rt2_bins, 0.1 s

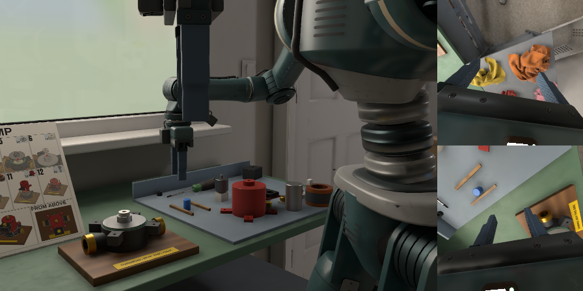R 339 -384 139, 1 0 -100, -22 98 0, 54. L 345 282 365, 0 0 -100, 0 100 0, 110. Base. Camera 369 683 393, -12 -98 -17, -99 12 0

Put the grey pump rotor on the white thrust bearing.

0 117 114 127 128 128 132 130 128 128 128 128 128 128 0 128 128 128
